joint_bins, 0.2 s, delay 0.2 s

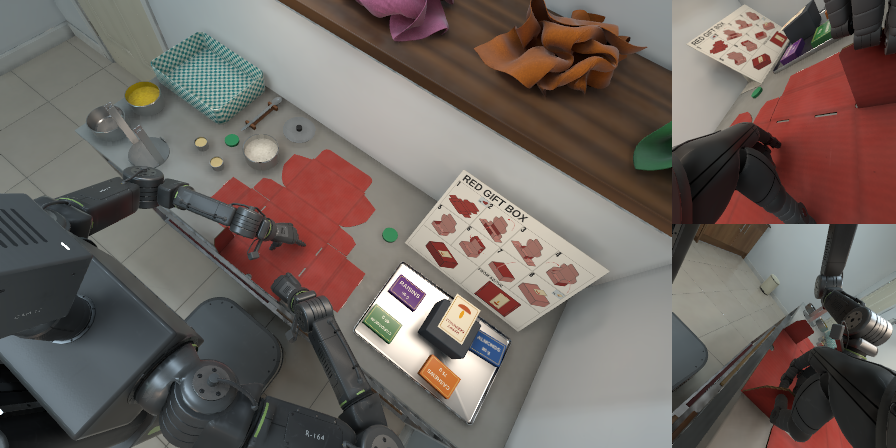R joints 45 72 -79 134 74 -35 -39, 322 -137 53, 17 11 -98, 0 99 11, 0, tips 14 29 90, 17 41 91, 5 37 61, -8 34 53, -18 33 48. L joints 45 24 -76 106 28 -63 36, 438 -45 10, 0 -1 -100, -72 69 -1, 62, tips 12 12 103, 12 -89 104, 5 -37 63, -9 -34 56, -17 -33 50. Torso joints 686. Base. Camera 206 -308 967, 37 19 -91, 61 -79 8

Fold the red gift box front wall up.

133 125 131 124 137 123 125 0 128 128 128 128 128 128 128 128 127 128 128 127 128 128 127 128 128 128 128 128 128 128 189 128 128 128 129 128 128 128 128 128 128 128 128 128 128 128 128 128 128 128
